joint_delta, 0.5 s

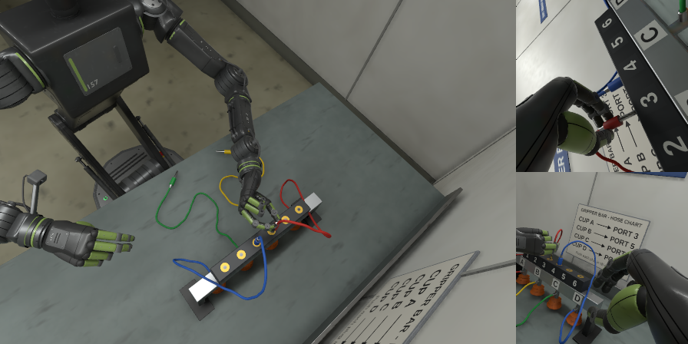R joints 118 87 -123 119 -94 6 -157, 502 -272 237, 47 53 -71, 78 14 61, 26, tips 15 26 125, 24 67 125, 7 67 125, -10 40 66, -21 39 59. L joints 59 17 -58 72 4 -5 -36, 724 -8 219, 100 -4 4, 5 99 -11, 7, tips 14 -35 125, 24 -58 126, 6 -56 125, -10 -42 56, -22 -41 51. Torso joints 421. Base. Camera 782 -275 919, -22 44 -87, 76 64 12

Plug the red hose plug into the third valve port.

R500499500500500500500499t500500500m500501500r500500500l500500500 L487494508490491512495493t503477491i498512495m499508496r500500501l500500500
